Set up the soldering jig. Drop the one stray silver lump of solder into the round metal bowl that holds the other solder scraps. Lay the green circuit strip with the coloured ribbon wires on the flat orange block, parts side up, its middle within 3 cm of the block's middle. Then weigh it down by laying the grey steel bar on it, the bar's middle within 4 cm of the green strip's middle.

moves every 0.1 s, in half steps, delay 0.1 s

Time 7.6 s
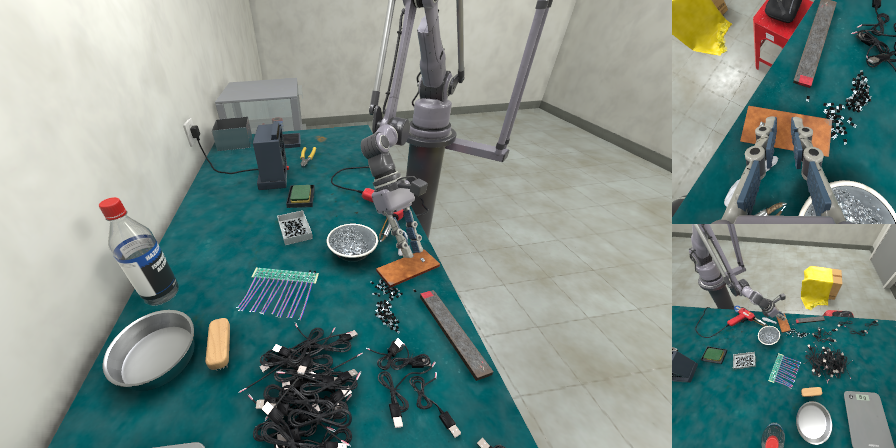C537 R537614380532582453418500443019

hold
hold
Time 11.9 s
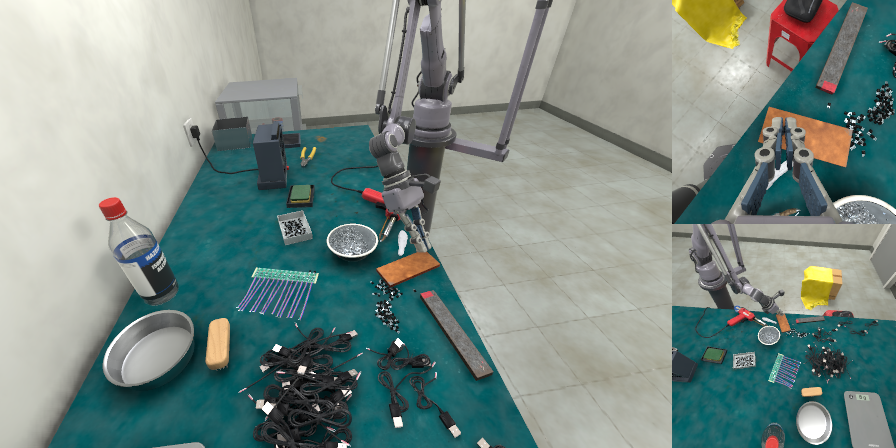C537 R543614383535583457422500437002

R431466516500534500500
R419484519500534500500
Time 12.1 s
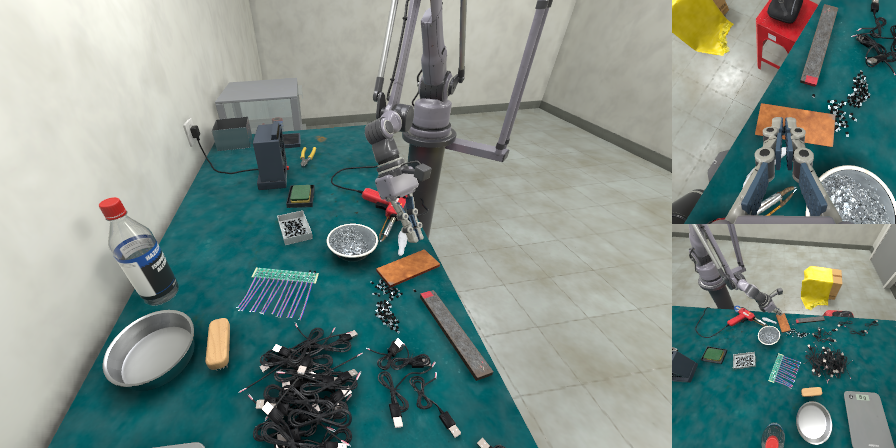C537 R537608385530583453415500447002

R418496520499534501500
R418502520499534501500
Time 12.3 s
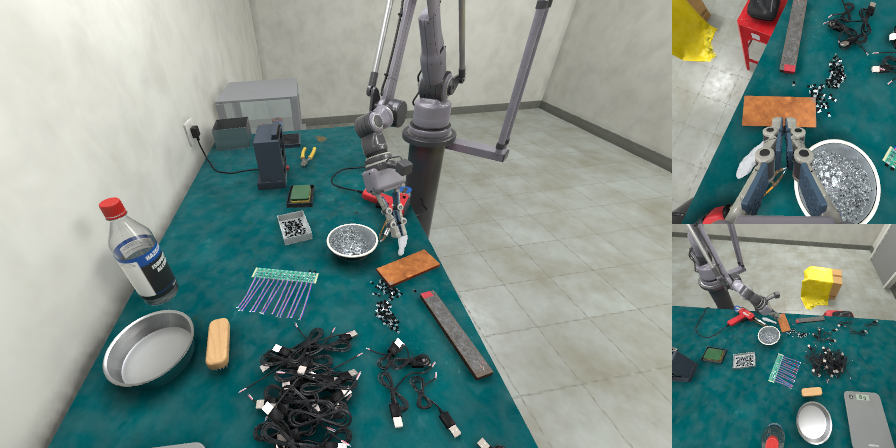C537 R528607387524583449409501459002

R419506519501534501500
R424522517501534501500
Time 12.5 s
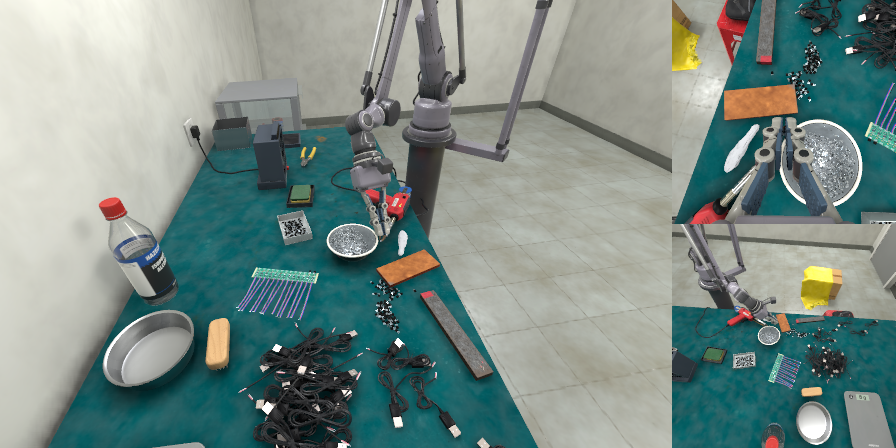C537 R519608389517583446404500471002

R432536517500532500500
R452544512500528500500
